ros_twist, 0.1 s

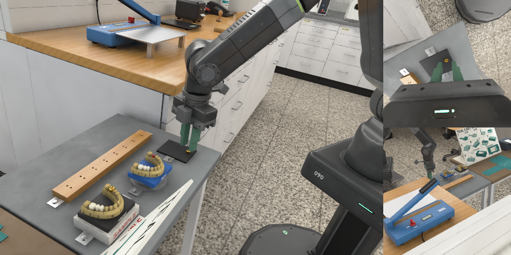R 460 -287 39, 0 0 -100, -20 98 0, 23. Camera 826 195 429, -53 -69 -49, -83 53 14

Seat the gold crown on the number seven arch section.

twist: {linear: {x: -0.005, y: -0.003, z: -0.006}, angular: {x: -0.02, y: -0.06, z: 0.08}}
gripper: {position: 0.023}
